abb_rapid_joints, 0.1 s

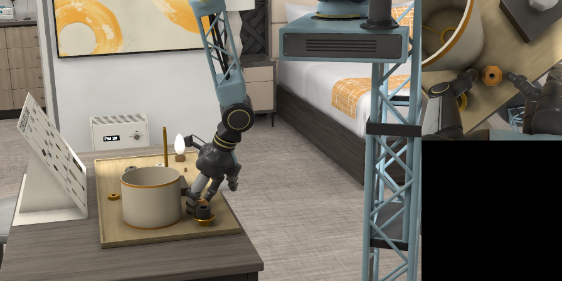R joints -61 68 -4 132 38 -33 125, 373 286 38, 41 -8 -91, -18 -98 1, 59, tips 0 -42 176, 30 122 159, 0 40 178, -30 125 157. Torso joints 768. Camera -218 1822 683, 33 -90 -28, -94 -33 -3
MoveAbsJ [-61.3,67.6,-3.7,131.6,38.2,-33.4,125.4], vmax, fine, tool0;
g_MoveTo 59.5;
Set_thumb [0.0,-42.4,175.6];
Set_index [30.3,122.3,159.2];
Set_middle [0.0,40.3,178.3];
Set_ring [-30.3,124.7,157.0];
Set_torso [768.2];

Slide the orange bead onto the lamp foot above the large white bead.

g_MoveTo 50.1;
Set_thumb [0.0,-37.4,175.6];
Set_index [30.3,125.1,156.4];
Set_middle [0.0,35.3,178.2];
Set_ring [-30.3,124.6,157.0];
